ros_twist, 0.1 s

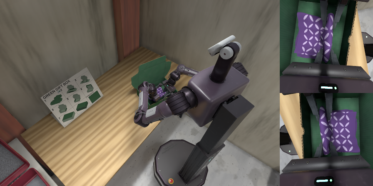R 460 -52 822, 5 36 -93, 100 3 7, 20. L 456 45 823, 10 -35 -93, -99 -6 -8, 22. Base. Camera -292 684 2073, 54 -34 -77, -52 -85 1

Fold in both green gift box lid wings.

right_twist: {linear: {x: -0.018, y: 0.002, z: 0.040}, angular: {x: 0.03, y: 0.08, z: 0.00}}
right_gripper: {position: 0.040}
left_twist: {linear: {x: -0.019, y: 0.007, z: 0.043}, angular: {x: 0.00, y: 0.10, z: 0.01}}
left_gripper: {position: 0.040}
cmd_vel: {linear: {x: 0.000, y: 0.000}, angular: {z: 0.00}}
